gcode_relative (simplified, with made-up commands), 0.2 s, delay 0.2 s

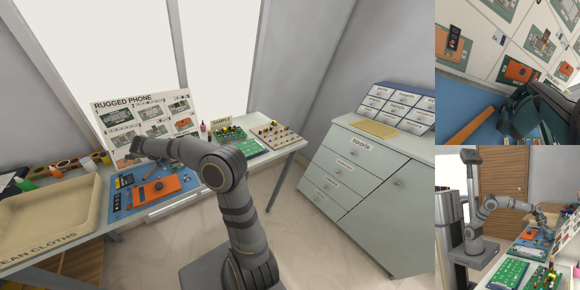R 559 129 854, 0 0 -100, 85 -52 0, 5, tips 14 26 90, 15 50 91, 5 37 58. Base. Camera 16 120 1351, 69 -35 -63, -46 -89 0

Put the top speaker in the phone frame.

G91 G1 X0.2 Y-3.7 Z6.4 A0.0 B0.0 C4.4 S2.2
